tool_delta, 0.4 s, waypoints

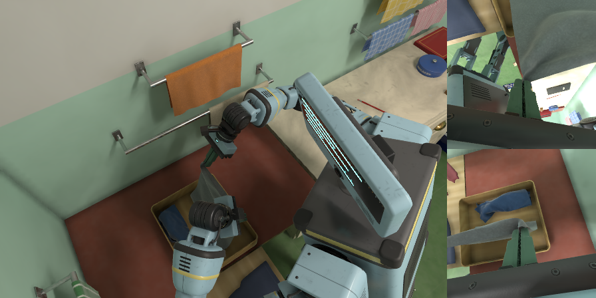R -84 953 580, -50 81 -32, -54 1 84, 2. L 30 936 369, 46 84 30, -15 -26 95, 2. Base. Camera 1220, -3 83 55, 100 3 0

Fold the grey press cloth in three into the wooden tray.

R466501511500500500498 L499502535501498499498 B500500500
